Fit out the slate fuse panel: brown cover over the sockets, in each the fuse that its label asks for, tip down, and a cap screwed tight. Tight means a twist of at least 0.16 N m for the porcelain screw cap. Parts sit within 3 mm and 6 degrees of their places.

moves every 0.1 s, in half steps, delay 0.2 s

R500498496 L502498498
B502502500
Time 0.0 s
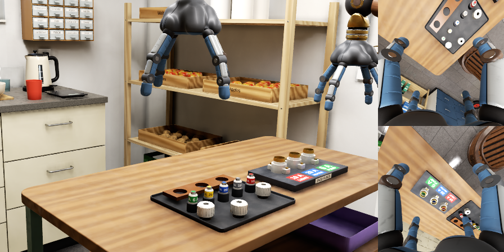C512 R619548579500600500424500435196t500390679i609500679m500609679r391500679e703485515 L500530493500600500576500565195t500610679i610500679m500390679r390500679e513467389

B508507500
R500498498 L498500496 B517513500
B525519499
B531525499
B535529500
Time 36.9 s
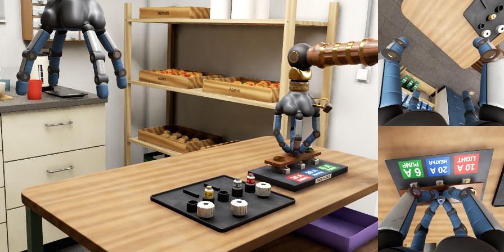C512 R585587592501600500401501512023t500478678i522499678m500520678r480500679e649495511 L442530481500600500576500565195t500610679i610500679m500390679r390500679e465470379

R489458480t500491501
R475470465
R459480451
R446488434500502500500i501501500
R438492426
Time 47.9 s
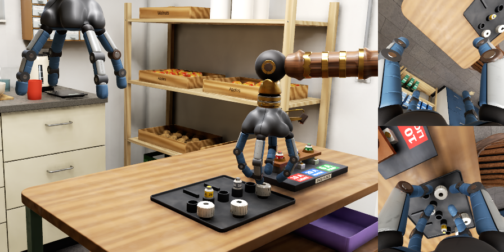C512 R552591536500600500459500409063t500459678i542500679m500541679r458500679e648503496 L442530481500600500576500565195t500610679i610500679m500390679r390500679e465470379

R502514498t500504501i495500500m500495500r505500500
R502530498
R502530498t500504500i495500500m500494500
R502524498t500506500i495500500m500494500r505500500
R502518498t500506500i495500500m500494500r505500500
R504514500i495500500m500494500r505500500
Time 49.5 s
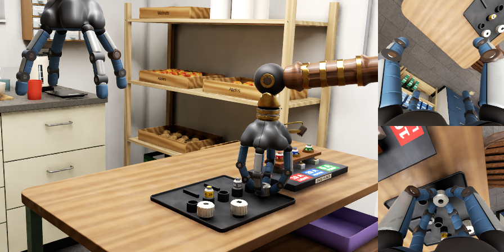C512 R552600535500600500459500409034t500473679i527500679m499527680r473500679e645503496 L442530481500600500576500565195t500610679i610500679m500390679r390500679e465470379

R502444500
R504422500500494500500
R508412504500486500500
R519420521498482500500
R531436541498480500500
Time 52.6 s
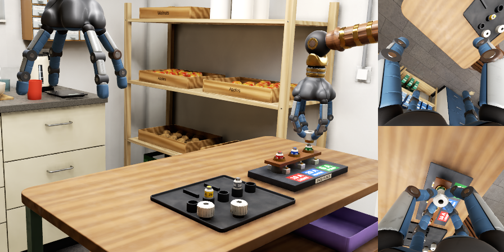C512 R600578606500600500531500405033t500474679i526500679m499526679r473500678e668476531 L442530481500600500576500565195t500610679i610500679m500390679r390500679e465470379

R500496496
R498496496
hold
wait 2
R502508496
R502516498
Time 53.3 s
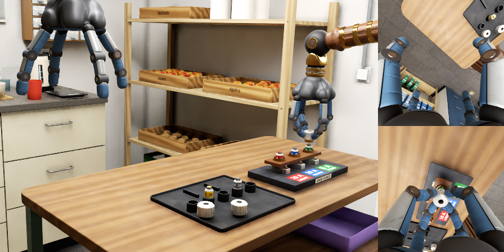C512 R600578606500600500531500405033t500474679i526500679m499526679r473500678e668476531 L442529481500600500576500565195t500610679i610500679m500390679r390500679e465470379

R500520498
R500518498
R502514496
R500508496
R500506496
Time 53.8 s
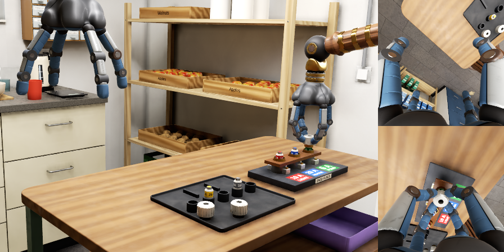C512 R600583606500600500531500405033t500474679i526500679m499526679r473500678e665477531 L442530481500600500576500565195t500610679i610500679m500390679r390500679e465470379

R500504498e488492510
R500502498e490492510
hold
hold
hold
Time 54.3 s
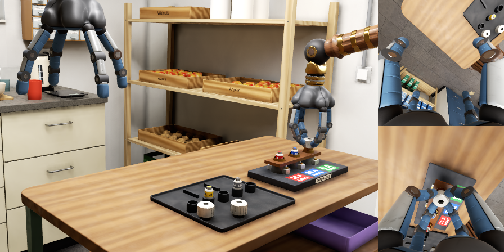C512 R600584606500600500531500405033t500474679i526500679m500526679r473500678e665477531 L442529481500600500576500565195t500610679i610500679m500390679r390500679e465470379

R500500496500542500500
R500500496500584500500
R500500496500600500500
R500500496500602500500
R500500496500602500500
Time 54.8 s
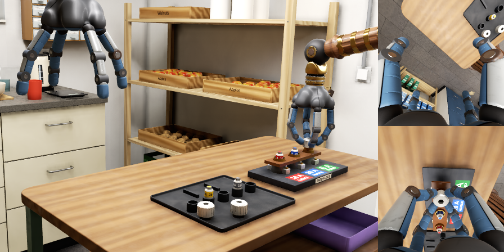C512 R600584606499600500481500402033t500474679i526500679m500526679r474501678e663481528 L442529481500600500576500565195t500610679i610500679m500390679r390500679e465470379

R500500496500604498500e476514489
R500500496500604498500
R500500496500604500500i483501491m500480490r516499493
R500500496500604500500
R500500496500602500500
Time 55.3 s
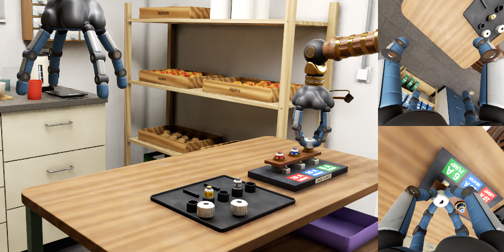C512 R600584606500600500407500463033t500474679i526500679m500526679r473500678e658486522 L442530481500600500576500565195t500610679i610500679m500390679r390500679e465470379

R500500496500602500500e476508491
R498500496500602500500
R498500496500602500500
R498500496500602500500
R498500496500600500500e478504497
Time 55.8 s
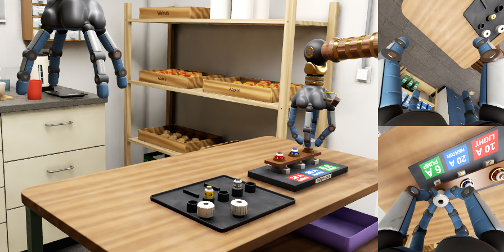C512 R600584606500600500418500557033t500474679i526500678m499526679r473500678e653490518 L442529481500600500576500565195t500610679i610500679m500390679r390500679e465470379

R500500496500598500500
R500500496500598500500
R498500496500598500500
R498500496500598500500
R498500496500598500500
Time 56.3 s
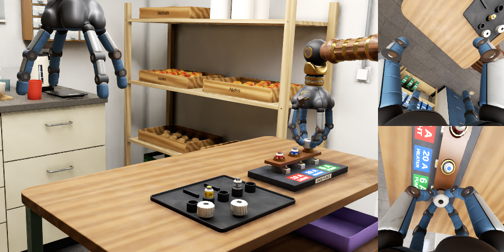C512 R600585606500600500490500600033t500474679i526501678m499526679r473500678e649492515 L442530481500600500576500565195t500610679i610500679m500390679r390500679e465470379

R500500496500598500500e484500502
R498500496500596500500
R498500496500596500500
R500500496502598500500
R500500496502598500500
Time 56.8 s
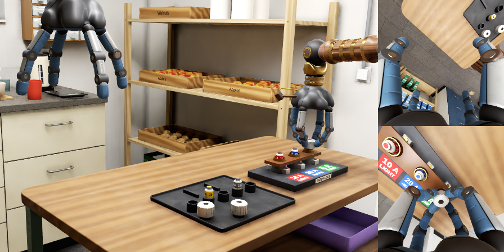C512 R600585606500600499581500559033t500474679i526501678m499527679r473500678e643494513 L442529481500600500576500565195t500610679i610500679m500390679r390500679e465470379

R498500496500598500500
R498500498500598500500e486498504
R500500496500598500500
R500500496502584500500
R500500496502546500500
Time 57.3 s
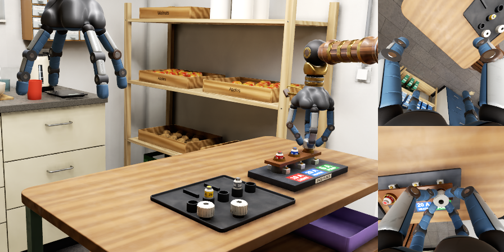C512 R600585606500600499595500468033t500474679i527500678m500527679r474501678e639496510 L442530481500600500576500565195t500610679i610500679m500390679r390500679e465470379

R500500496500514500500
hold
hold
R502498498500500500500
hold
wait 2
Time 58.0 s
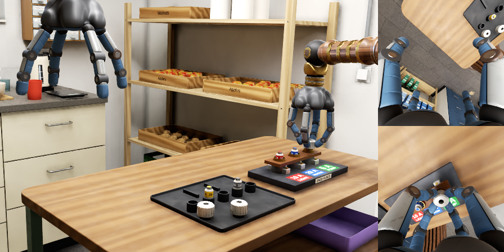C512 R600585606500600500586500448033t500474679i527500678m500527679r474501678e638496510 L442530481500600500576500565195t500610679i610500679m500390679r390500679e465470379

R500500498500496500500t500510495i487500494m499484493r512499494
R498500496500494500500t500503498i495500498m500495498r504500498
R498500496500494500500t500499500i501500500m500501500r499500500
R498500496500488500500t500499500i501500500r499500500
R498500498500454500500t500498500i502500500m500502500r498500500
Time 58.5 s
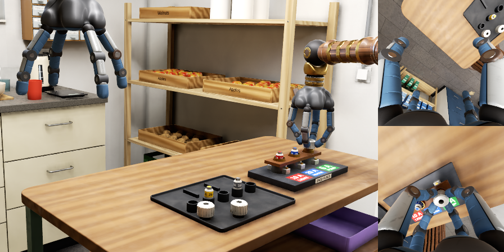C512 R600585606500600500587500451034t500473679i527501679m500527680r473500678e638496510 L442529481500600500576500565195t500610679i610500679m500390679r390500679e465470379

R500500498500418502500t500498500i502499500m500502500r498500500
R502498498500406502500t500495500i504499499m501505499r495500500
R502496498500404500500i504498499r497500500
R502496500500402500500i503499500e515490518
R502498500500402502500i500499501m500501500
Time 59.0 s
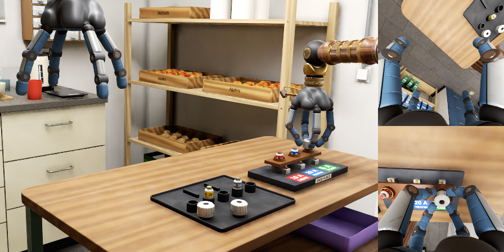C512 R599585605500600500598500520045t500468679i532501678m500532679r469500678e640495511 L442530481500600500576500565195t500610679i610500679m500390679r390500679e465470379

R502498500500404502500m500499500r499500501
R502498498500404500500i499500500
R502498498500404500500
R502498498500404502500e515486520
R502498498500402500500
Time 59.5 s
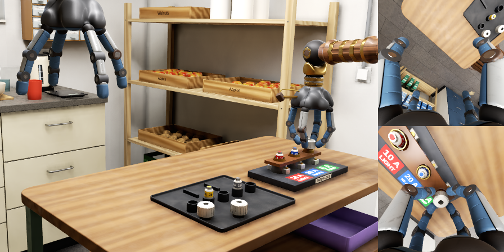C512 R599585606500600500542500591046t500467679i532500679m500533679r468500679e645494513 L442529481500600500576500565195t500610679i610500679m500390679r390500679e465470379

R502498498500402500500
R500498496498400500500
R502496498498398500500e515484522
R502498498500400502500
R502498498500400502500
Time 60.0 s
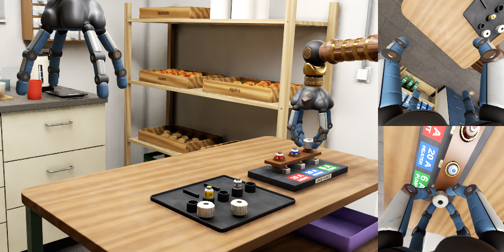C512 R599585606501600500449500586046t500467679i532500679m500532679r468500679e650492516 L442530481500600500576500565195t500610679i610500679m500390679r390500679e465470379

R502498498500398500500e513480524
R502496498500398500500
R502498498500400500500
R500498498500400500500
R502496498498398500500
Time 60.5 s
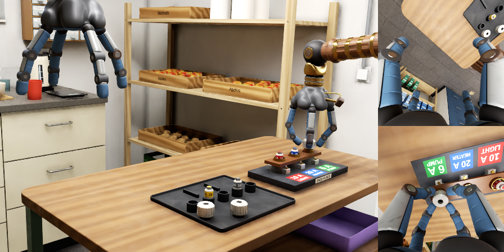C512 R599585606500600501400500505046t500467679i532500679m500532679r468500679e655489520 L442530481500600500576500565195t500610679i610500679m500390679r390500679e465470379

R502496498498398500500e515476528
R502498498500400502500
R502498498500400502500
R500496496500398500500
R502496498500398500500e507472528
